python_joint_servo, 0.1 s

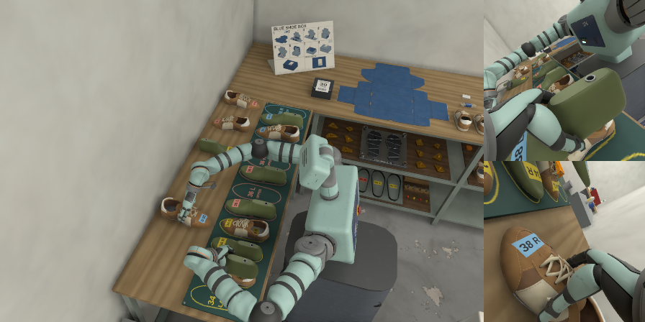R joints 98 27 -70 57 -97 59 115, 662 61 29, 29 0 -96, 2 100 0, 81, tips 13 -10 103, 18 89 104, 3 89 105. L joints 97 100 -81 112 -63 94 94, 387 288 118, -34 0 -94, -1 100 0, 61, tips 13 -4 105, 19 -76 106, 4 -78 105. Torso joints 145. Base. Camera 158 923 1348, 20 -67 -72, -96 -29 1
right.servo_j([1.708, 0.465, -1.226, 1.001, -1.689, 1.038, 2.000])
right.gripper.move(0.081)
right.move_thumb(0.013, -0.010, 0.103)
right.move_index(0.018, 0.089, 0.104)
right.move_middle(0.003, 0.089, 0.105)
left.servo_j([1.695, 1.749, -1.421, 1.953, -1.099, 1.646, 1.642])
left.gripper.move(0.061)
left.move_thumb(0.013, -0.004, 0.105)
left.move_index(0.019, -0.076, 0.106)
left.move_middle(0.004, -0.078, 0.105)
torso.move(0.145)
base.move(0.000, 0.000, 0.000)

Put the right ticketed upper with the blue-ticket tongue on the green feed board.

right.servo_j([1.690, 0.454, -1.229, 0.993, -1.692, 1.019, 1.997])
right.move_index(0.018, 0.090, 0.104)
right.move_middle(0.003, 0.090, 0.105)
left.servo_j([1.697, 1.748, -1.420, 1.950, -1.100, 1.650, 1.642])
left.gripper.move(0.046)
left.move_thumb(0.016, -0.042, 0.097)
left.move_index(0.018, -0.049, 0.102)
left.move_middle(0.003, -0.064, 0.104)
